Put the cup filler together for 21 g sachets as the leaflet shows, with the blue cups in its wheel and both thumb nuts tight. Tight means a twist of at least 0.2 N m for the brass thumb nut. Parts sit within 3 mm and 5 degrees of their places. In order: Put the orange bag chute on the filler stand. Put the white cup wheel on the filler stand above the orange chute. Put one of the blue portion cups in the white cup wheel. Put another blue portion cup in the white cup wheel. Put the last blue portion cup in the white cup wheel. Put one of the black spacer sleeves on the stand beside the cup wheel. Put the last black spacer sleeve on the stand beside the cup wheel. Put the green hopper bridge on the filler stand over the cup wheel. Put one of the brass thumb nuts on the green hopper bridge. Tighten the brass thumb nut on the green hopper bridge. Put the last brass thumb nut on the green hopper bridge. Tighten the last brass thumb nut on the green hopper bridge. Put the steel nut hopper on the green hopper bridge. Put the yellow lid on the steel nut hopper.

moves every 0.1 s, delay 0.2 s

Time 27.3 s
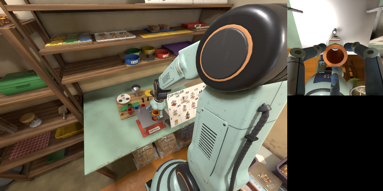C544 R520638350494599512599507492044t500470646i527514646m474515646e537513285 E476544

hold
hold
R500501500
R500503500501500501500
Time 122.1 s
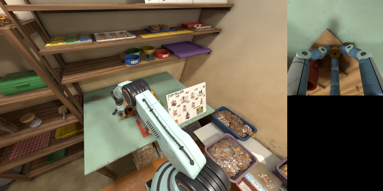C544 R449687382500600500439500579021t500481646i515509646m485509646e492571328 E476544

R510474495498490499500
R515465492498486499500
R518458491498483499500
R519457490498483499500
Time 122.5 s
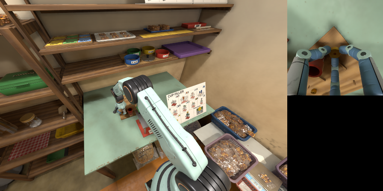C544 R453676381501600499429502570020t500481646i515509646m485508646e495562326 E476544

R519459489498483500500
R519460489498482500500
R519462489498482500500
R519465489498483500500
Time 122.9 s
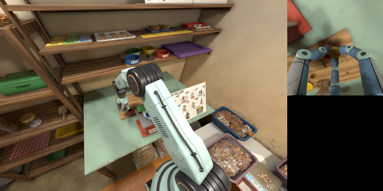C544 R462657376502600497413503549020t500481646i515509646m485508646e503546320 E476544

R519467488499482500500
R519470488499482501500
R518473489499482501500
R517476490499483501500
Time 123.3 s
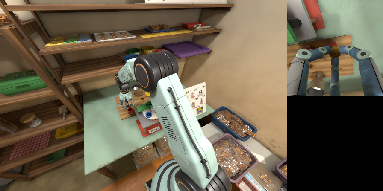C544 R470643371501600496403502524020t500481646i515509646m485508646e510534312 E476544

R517479490500483501500
R516482491500482501500
R516484492500482501500i485490491m516492491
R515487492501482501500
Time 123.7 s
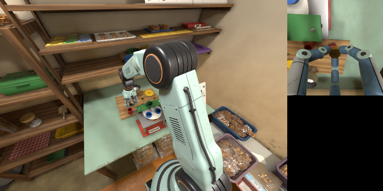C544 R477634367501600497400500497020t500481646i515509646m485508646e517527305 E476544

R514490493501483501500
R513492494501483501500
R512494495501483501500
R512495495502482501500
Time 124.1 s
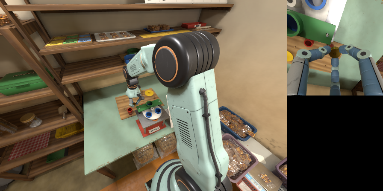C544 R484629364499600498404499471020t500481646i516508646m485508646e522522300 E476544

R512497496502483501500
R511499497502483500500
R511501497501483500500
R509501497501486501500
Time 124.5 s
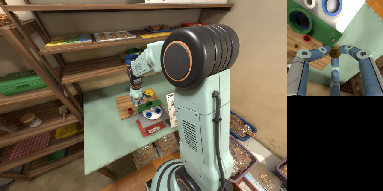C544 R489628362498600501416499446020t500481646i516508646m485508646e525519296 E476544

R506502498501490500500
R504505499501494500500m515492492
R501508500
R500508500500500500500
